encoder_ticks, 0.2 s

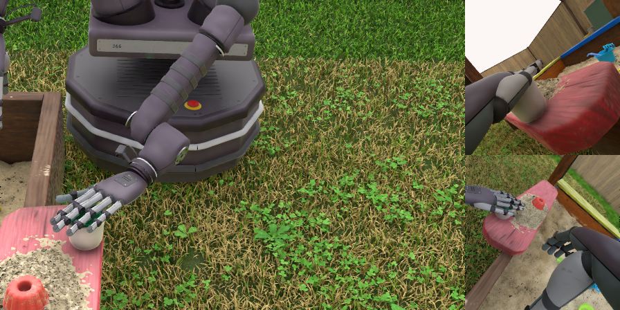R joints 4 20 -12 113 -21 7 -1, 592 -387 468, 0 0 -100, 100 0 0, 114, tips 15 -24 137, 21 109 141, 4 109 141, -13 110 136, -28 111 118. L joints -10 87 17 61 -30 -23 -15, 788 -203 286, 40 -41 -82, -61 56 -57, 29, tips 61 -118 83, 26 -156 115, 4 -169 118, -19 -158 115, -41 -136 96. Torso joints 55. Camera 1827 -153 1204, -81 17 -56, 14 99 10
2097,2270,1910,3337,1804,2131,2040,114,15,-24,137,21,109,141,4,109,141,-13,110,136,-28,111,118,1931,3040,2244,2745,1701,1785,1872,29,61,-118,83,26,-156,115,4,-169,118,-19,-158,115,-41,-136,96,55

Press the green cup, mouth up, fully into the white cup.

2096,2269,1909,3338,1804,2130,2040,114,15,-24,137,21,109,141,4,109,141,-13,110,136,-28,111,118,1922,2956,2229,2837,1754,1779,1857,26,62,-119,83,26,-154,116,4,-171,117,-19,-159,114,-41,-136,96,55
